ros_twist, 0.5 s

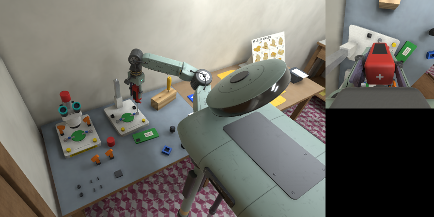R 745 82 199, 0 1 -100, -93 -36 -1, 41. Base. Camera -162 492 1036, 60 -40 -69, -50 -86 6

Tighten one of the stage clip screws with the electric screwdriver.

twist: {linear: {x: 0.000, y: 0.000, z: -0.009}, angular: {x: -0.01, y: 0.00, z: 0.00}}
gripper: {position: 0.032}
cmd_vel: {linear: {x: 0.000, y: 0.000}, angular: {z: 0.000}}
